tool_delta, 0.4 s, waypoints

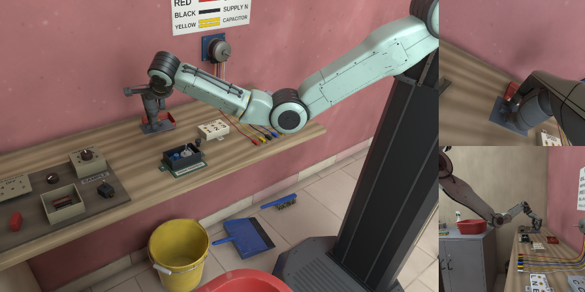R -198 549 904, -1 100 1, -37 -2 93, 0, tips 19 43 148, 22 70 150, 8 54 76, -13 52 67. Base. Camera 651, 2 57 82, 100 -3 0

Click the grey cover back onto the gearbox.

R462420498497500492499t502516495i502484494m500499500r500500500 B500500500
